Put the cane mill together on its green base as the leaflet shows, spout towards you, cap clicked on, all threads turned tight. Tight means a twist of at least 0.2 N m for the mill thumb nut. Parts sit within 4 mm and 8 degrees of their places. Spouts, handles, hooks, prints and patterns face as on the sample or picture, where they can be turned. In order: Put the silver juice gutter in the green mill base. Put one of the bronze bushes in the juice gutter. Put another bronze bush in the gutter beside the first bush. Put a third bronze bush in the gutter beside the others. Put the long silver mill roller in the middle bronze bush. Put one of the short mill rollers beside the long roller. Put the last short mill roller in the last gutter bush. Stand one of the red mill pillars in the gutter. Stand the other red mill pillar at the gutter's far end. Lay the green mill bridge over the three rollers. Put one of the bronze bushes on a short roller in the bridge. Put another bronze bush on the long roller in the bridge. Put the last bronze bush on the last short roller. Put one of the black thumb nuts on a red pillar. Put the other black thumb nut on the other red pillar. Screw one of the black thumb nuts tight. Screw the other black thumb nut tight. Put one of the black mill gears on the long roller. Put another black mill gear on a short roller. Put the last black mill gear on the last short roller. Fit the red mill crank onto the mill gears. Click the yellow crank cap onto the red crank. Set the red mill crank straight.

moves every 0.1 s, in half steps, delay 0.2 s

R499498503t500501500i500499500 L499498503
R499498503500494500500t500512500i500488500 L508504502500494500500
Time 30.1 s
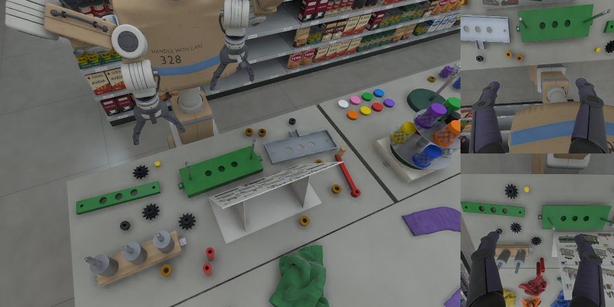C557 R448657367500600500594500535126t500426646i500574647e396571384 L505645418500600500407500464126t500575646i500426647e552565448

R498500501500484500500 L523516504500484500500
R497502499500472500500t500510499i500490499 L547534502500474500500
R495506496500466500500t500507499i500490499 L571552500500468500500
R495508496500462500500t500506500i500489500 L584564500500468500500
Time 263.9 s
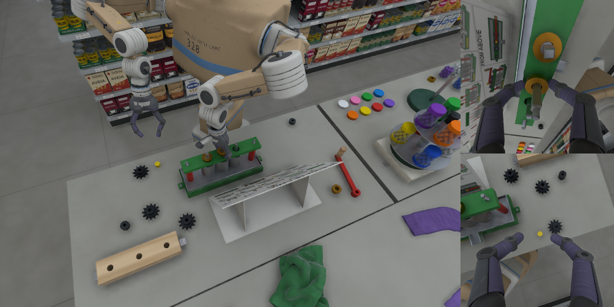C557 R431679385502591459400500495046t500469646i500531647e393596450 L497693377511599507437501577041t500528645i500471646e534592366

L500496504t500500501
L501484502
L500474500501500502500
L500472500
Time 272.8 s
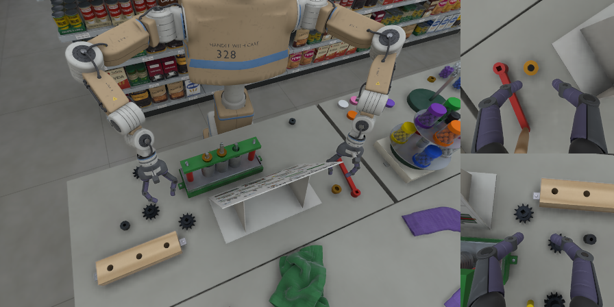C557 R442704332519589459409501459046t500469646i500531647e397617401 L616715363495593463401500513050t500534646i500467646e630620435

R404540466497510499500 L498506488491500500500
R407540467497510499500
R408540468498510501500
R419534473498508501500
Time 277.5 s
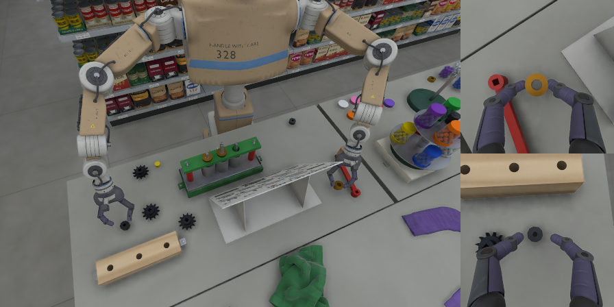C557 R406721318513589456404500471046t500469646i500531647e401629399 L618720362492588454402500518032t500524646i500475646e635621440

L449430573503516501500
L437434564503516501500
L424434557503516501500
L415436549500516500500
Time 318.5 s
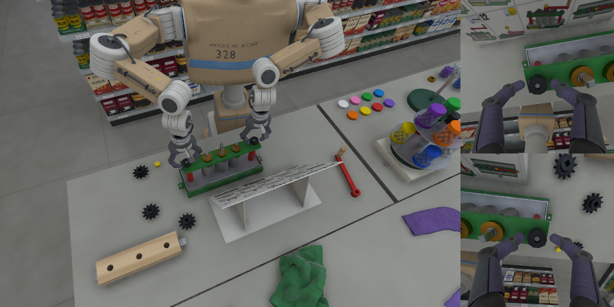C557 R465692364500600500411500455043t500470646i500529647e423601390 L529692390500600500410500456042t500530646i500471647e572601417

L502498504500392500500e500500500
L502496504500394500500e496500500
L502498504500392500500e496502500
L502498504500392500500e496502500
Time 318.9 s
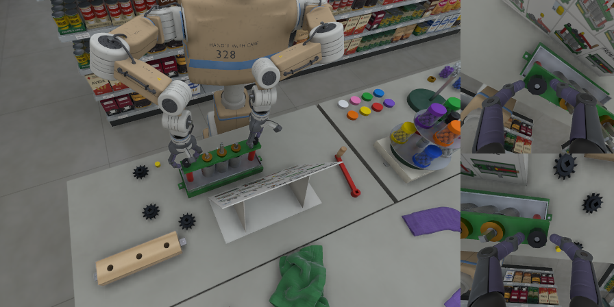C557 R465692364500600500411500455043t500470646i500529647e423601390 L529692390500600500466500406042t500530646i500471647e573603416

L502498504500390500500e494498501
L502496504500392500500
L502498504500400500500e498498501
L502498504500434500500
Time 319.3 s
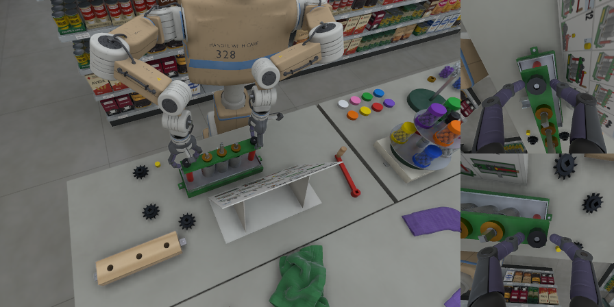C557 R465692364500600500411500455043t500470646i500529647e423601390 L529692390500600500541500409042t500530646i500471647e572603416

hold
hold
hold
hold
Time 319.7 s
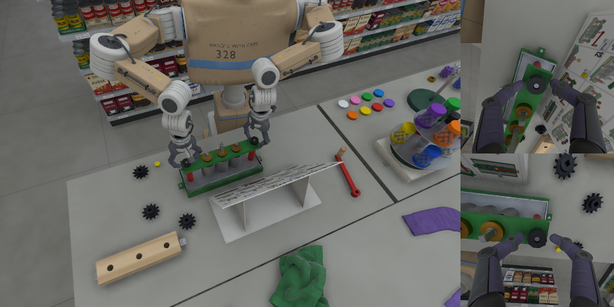C557 R465692364500600500411500455043t500470646i500529647e423601390 L529692390500600500572500431042t500530646i500471647e572602416

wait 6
R496498502
R491498496
R493498479
R496498463
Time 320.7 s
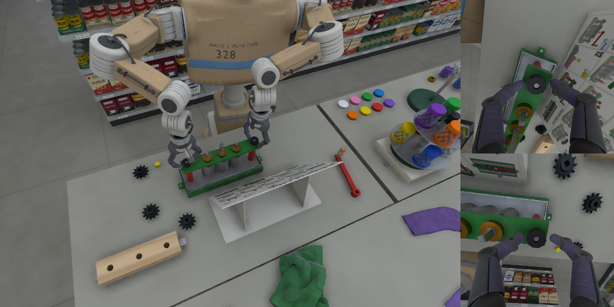C557 R464692363500600500411500455043t500470646i500529647e423601390 L529692390500600500572500431042t500530646i500471647e572602416

R485498460
R471498468t500503500
R458498486t500504500 L500496504
R454498507t500505500
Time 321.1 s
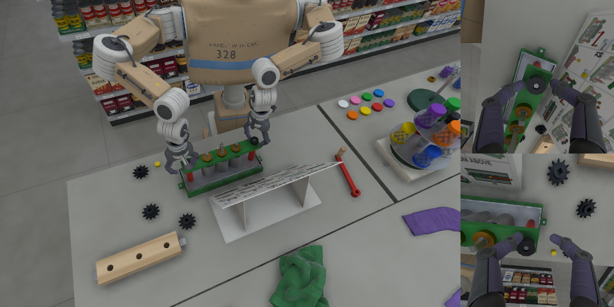C557 R460692355500600501411500455046t500467646i500529647e424602389 L529692390500600500572500431042t500530646i500471647e572602416

R458498532t500505499
R469498551t500503499
R492496561t500498500
R512496560t500496501
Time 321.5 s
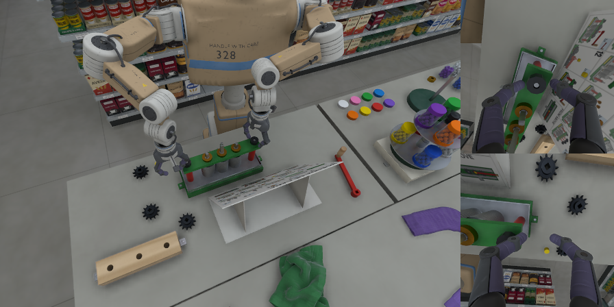C557 R452692360500600500410500455038t500475645i500529647e416601392 L529692391500600500572500431042t500530646i500471647e572602416

R536498544500500500500t500496501
R551498522
R557498496t500498500
R552496478
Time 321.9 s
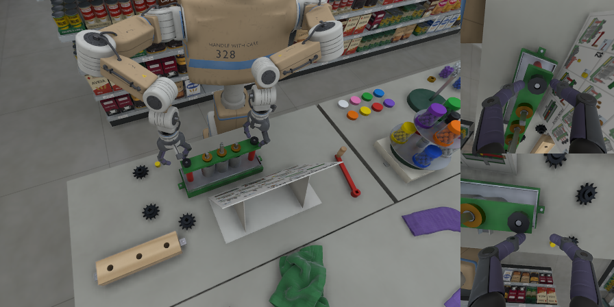C557 R458692367500600500411500455042t500471646i500529647e416601392 L529692391500600500572500431042t500530646i500471647e572602416

R533496482
hold
hold
hold
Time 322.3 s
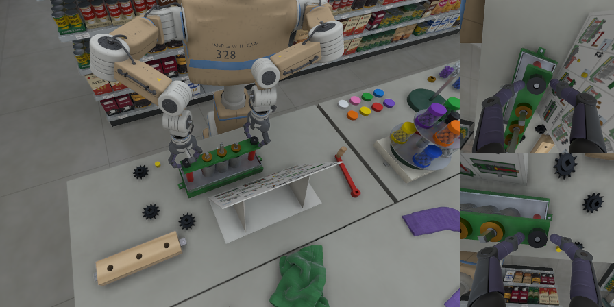C557 R465692364500600500411500455043t500470646i500529647e423602390 L529692390500600500572500431042t500530646i500471647e572602416

L502498504
hold
hold
Rt500512500i500488500 Lt500487500i500512500
Lt500491498i500513497
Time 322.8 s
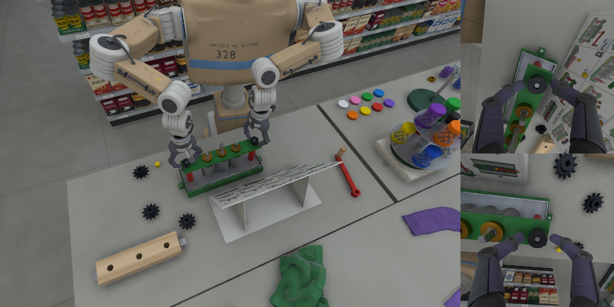C557 R465692364500600500411500455042t500471646i500529647e423602390 L529692391500600500572500431041t500529646i500471647e572602416

Rt500502500i500498499 Lt500496500i500504500
Rt500508496i500485494 Lt500491497i500512496
Rt500521490i500467484 Lt500477491i500530487
Rt500532484i500455473 Lt500467483i500544474
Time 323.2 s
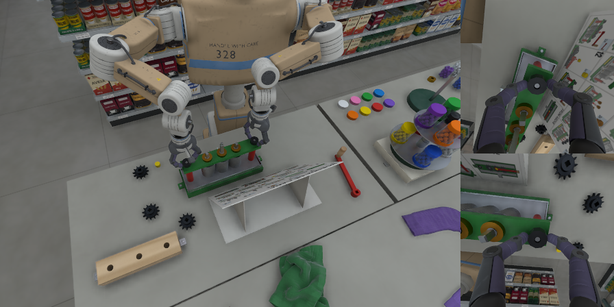C557 R465692364500600500411500455030t500477646i500523646e423602390 L529692391500600500572500431030t500523646i500477647e572602416

Rt500531484 Lt500466482i500546472
Rt500532484i500455473
hold
Rt500531484
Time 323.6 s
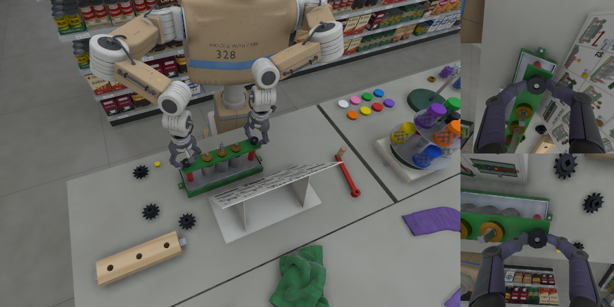C557 R465692364500600500411500455026t500479645i500521646e423602390 L529692390500600500572500431026t500521645i500478646e572602416

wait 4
R502494504
hold
hold
R502494504500534500500 L502496504500534500500
R502494504500570500500e504504498 L502496504500570500500
R502494504500588500500e504494500 L502496504498588501500
R502494504500582500500 L502496504498582501500
R502494504500554500500 L502496504500554500500
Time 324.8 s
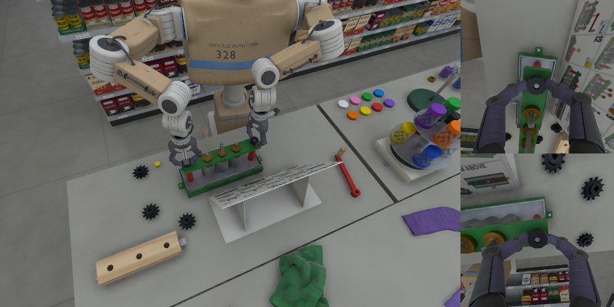C557 R465692364500600500400500499026t500479645i500521646e423602390 L529692390500600500534500406026t500521645i500478646e572600417

hold
R502494504498504501500 L503496505500504500500
hold
hold
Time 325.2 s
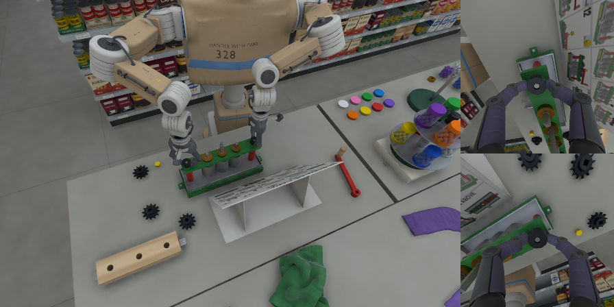C557 R465692364500600500401500516026t500479645i500521646e423602390 L529692390500600500518500402026t500521645i500478646e571598417

R502494504499534498500 L503496505500534500500
R502494504499570498500e504496500 L502496504500568500500
R502494504500588500500e507490501 L502496504500588500500
R502494504500584500500 L503496505498586501500
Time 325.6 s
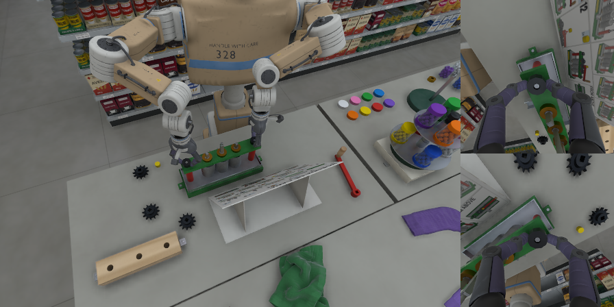C557 R465692364500600500411500545026t500479645i500521646e423602390 L529692390500600500488500401026t500521645i500478646e570597418

R502494504500556500500 L503496505498556501500
hold
hold
hold
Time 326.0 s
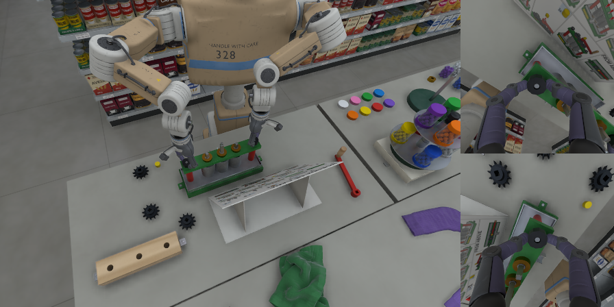C557 R465692364500600500429500571026t500479645i500521646e423602390 L529692390500600500456500410026t500521645i500478646e570595419

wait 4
R503494505500528500500 L503496505500534500500
R503494505500556500500e504498500 L503496505500568500500e491498500
R502494504500570500500e504492500 L503496505500586500500
R503494505500566500500 L505496504500580500500e497504499
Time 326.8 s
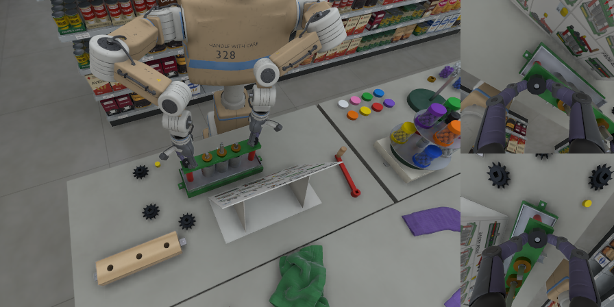C557 R465692364500600500438500579026t500479645i500521646e423602390 L529692390500600500443500418026t500521645i500478646e569594419

R503494505500544500500 L505496504500554500500
hold
hold
hold
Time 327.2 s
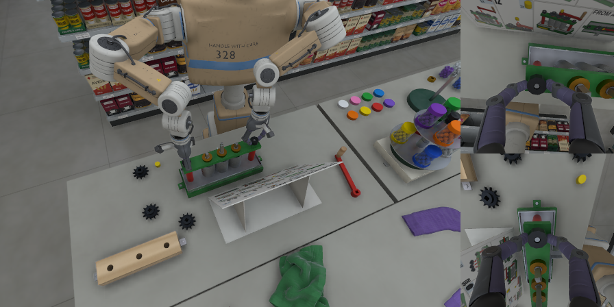C557 R465692364500600500470500595026t500479645i500521646e423602390 L529692390500600500412500452026t500521645i500478646e569594419

R502494504498520501500 L505496504500534500500
R502494504498540501500 L505496504500568500500e496500500
R503494505500550500500e502500499 L505496504498586501500e500508496
R502494504500548500500e503492501 L505496504498582501500
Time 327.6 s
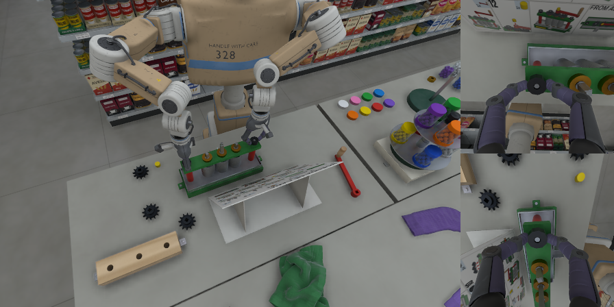C557 R465692364500600500478500598026t500479645i500521646e423602390 L529692390500600500406500466026t500521645i500478646e569593419

R502494504500532500500 L505496504500554500500
hold
hold
hold
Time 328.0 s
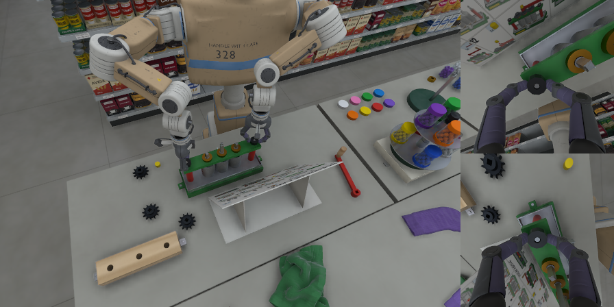C557 R465692364500600500503500600026t500479645i500521646e424601390 L529692391500600500401500511026t500521645i500478646e569593420

L505496504498546501500e501508497
L505496504498584501500e501508497
L505496504500570500500
L505496504500530500500
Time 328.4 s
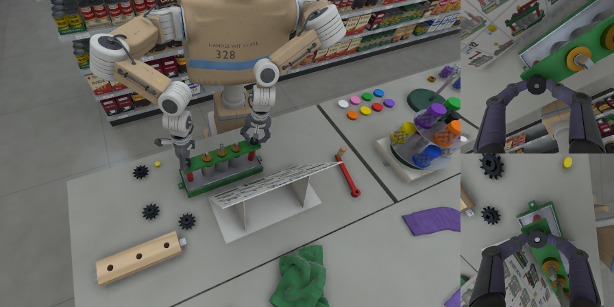C557 R465692364500600500503500600026t500479645i500521646e424601390 L529692391499600500405499530026t500521645i500478646e569594419

hold
hold
Rt500525489i500464482 Lt500475488i500536481
Rt500509497i500487496 Lt500491497i500514496
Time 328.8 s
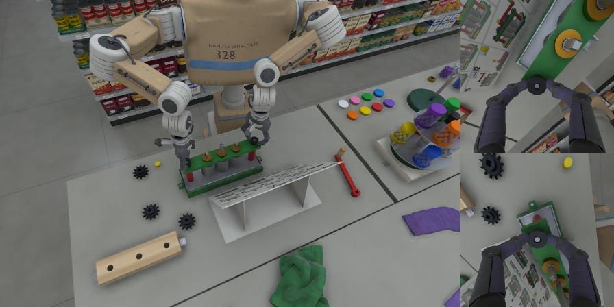C557 R465692364500600500503500600027t500478645i500521646e424601390 L529692391499600500413499549026t500521646i500478646e569594419

Rt500499500i500501500 Lt500501500i500499500
Rt500497500i500503500 Lt500503500i500497500
R502494504t500496500i500504500 Lt500504500i500495500
Rt500495500i500506500 Lt500506500i500494500
Rt500495500 L501498502t500506500
Rt500498500i500503500 Lt500503500i500498500
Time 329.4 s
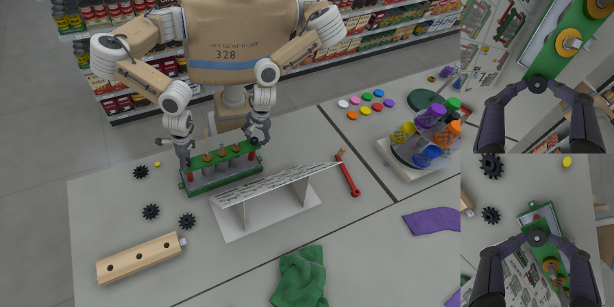C557 R465692364500600500504500600035t500474645i500525646e424601390 L529692391500600500413499550035t500526646i500474646e569594419

hold
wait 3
R502498504
R502500504
hold
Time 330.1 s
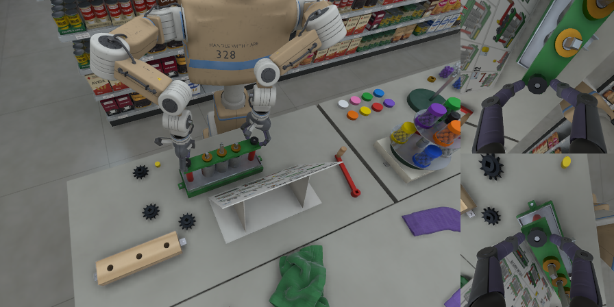C557 R465692364500600500505500600042t500471645i500529646e423601390 L529692391500600500413499550042t500530646i500471647e569594419

hold
hold
R497468504499498503500t500498500i500501500 L507468505500498500500
R487446505498496505500e504456511 L520442507498492501500
R456466508500492512500e496458514 L553446519496482502500
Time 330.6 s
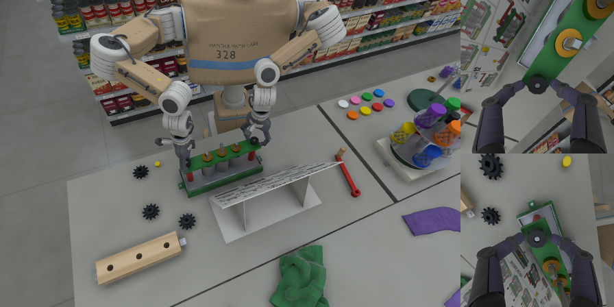C557 R465691364499600500504500600042t500471645i500529646e423600390 L529690391500600500413500550042t500530646i500471647e570592420

R424510514502486520500i500501500e487482509 L587470530494474501500
R409544518501486522500 L607496533492470502500
R410556519498486522500 L609512532493470504500
R411560521497486520500 L608526530492470502500
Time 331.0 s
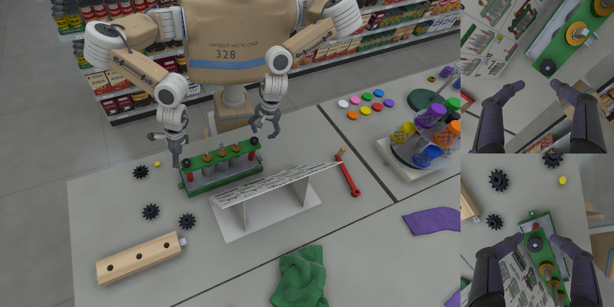C557 R452691366488599500496500600045t500469645i500530646e420596392 L544684395499600496406500535042t500530646i500471647e587585422

R413560525497486520500 L605532525489470501500
R410562527498486522500 L605540518486468503500
R412562527498484522500 L605546509485466501500
R414558526496484523500e476550502 L603544496488466500500e579546523
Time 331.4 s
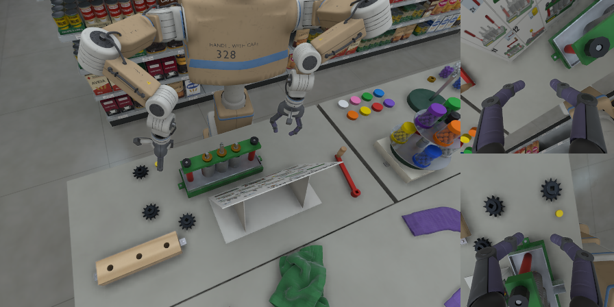C557 R433704370475597497486500599045t500469645i500530646e414603393 L565690399498599487401500514042t500530646i500471647e608589427

R414558526495482523500e474554503 L602536486490466499500e573550526
R430550522494482522500e480556504 L585522485495468498500e563540527
R446540518494484519500e489548501 L569512492497472499500e547536524
R472520511495490512500 L538502498500484500500e526522513
